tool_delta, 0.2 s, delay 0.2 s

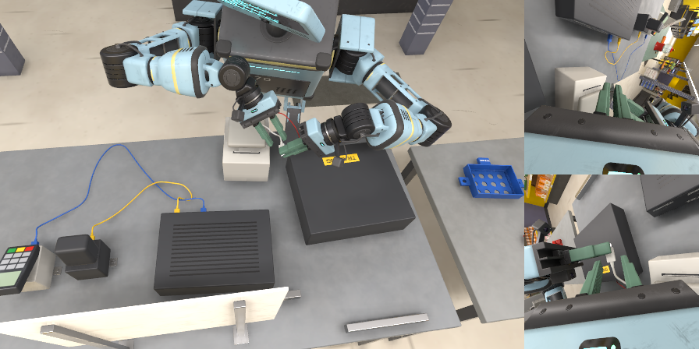R 75 746 572, 55 74 -39, -81 58 -5, 34. L 101 763 541, -81 58 -6, -58 -81 -4, 8. Base. Camera 1012, 4 85 52, 100 -5 0

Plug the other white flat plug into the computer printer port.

R498499524501500499500 L500500500500500500492
